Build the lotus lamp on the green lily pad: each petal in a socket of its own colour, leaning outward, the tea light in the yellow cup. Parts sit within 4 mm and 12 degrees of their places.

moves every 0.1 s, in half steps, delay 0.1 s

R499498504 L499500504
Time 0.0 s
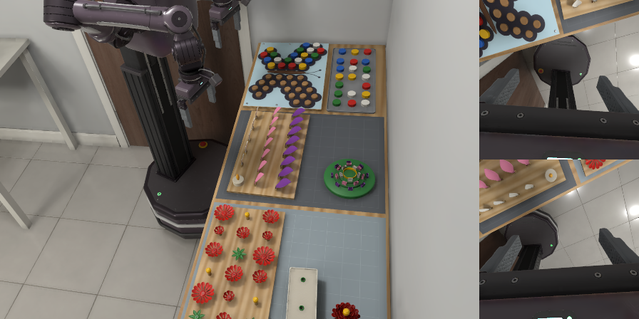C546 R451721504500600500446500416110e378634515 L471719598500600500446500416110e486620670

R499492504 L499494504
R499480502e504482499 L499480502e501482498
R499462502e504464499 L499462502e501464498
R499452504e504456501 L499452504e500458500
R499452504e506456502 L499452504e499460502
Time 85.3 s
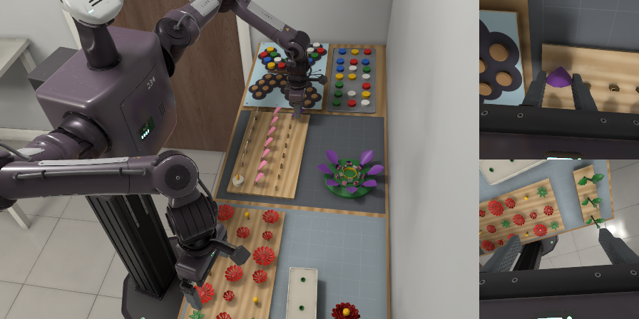C546 R466705361500600500459500409110e392619360 L527787569500600500477500403035e471671587

L498496499500500500506
L498496499500500500506
L496496499501500498506
L496496499501500498506
L498498499500500500506
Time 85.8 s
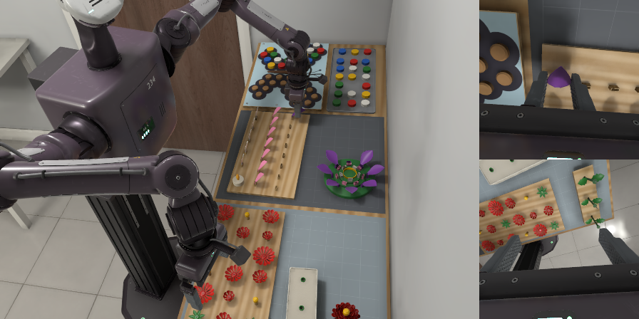C546 R466705361500600500459500409110e392619360 L527787569500600500477501403032e471671587

L498498499
L498498499500500500506
hold
L498498499500500500506
L496496499
L496486499
L498472499
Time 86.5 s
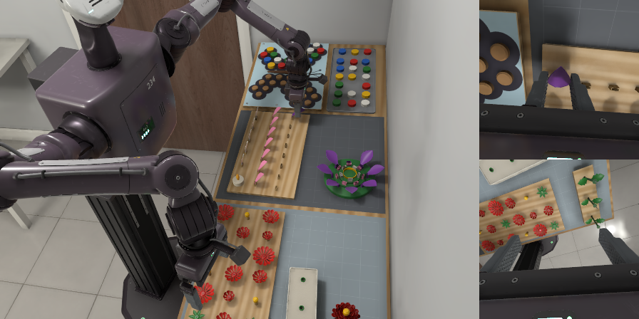C546 R466705361500600500459500409110e392619360 L527786569500600500477500403030e470671587

L499450496500504500506
L502436492500514500500
L507452483500538500500
L514474473498562499500
L521490462498584499500
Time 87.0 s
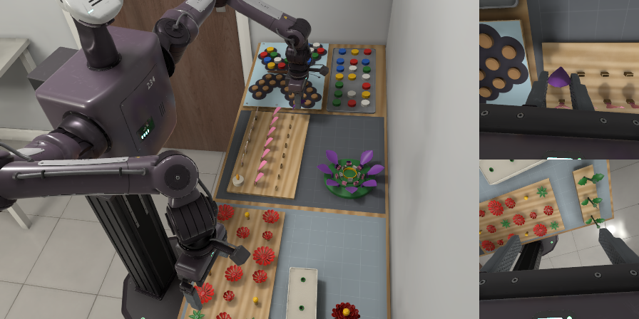C546 R466705361500600500459500409110e392619360 L528775567500600500463500407030e468668588

L527496456501598498500
L529500452501604498500
L526498453499606498500
L526498453498608499500
L524498453498608499500
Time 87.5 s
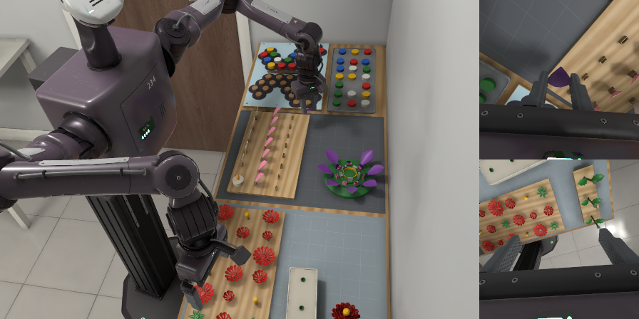C546 R466706361500600500459500409110e392619360 L536774555501600498403500474030e475672585

L526498453498608499500
L526498453500608500500e541516466
L526498453500608500500e544510463
L528496454498608499500
L526498455498608499500
